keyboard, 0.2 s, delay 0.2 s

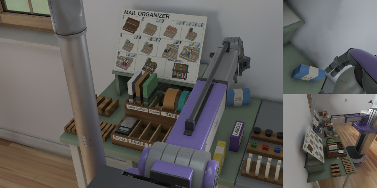R 359 847 1415, 11 99 -3, 40 -1 91, 40, tips 15 20 122, 23 75 123, 7 75 123, -8 32 79, -18 32 71. Base. Camera 1822, -4 54 84, 100 7 0

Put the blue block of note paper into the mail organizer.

> d7 f19 w19 q8 l1
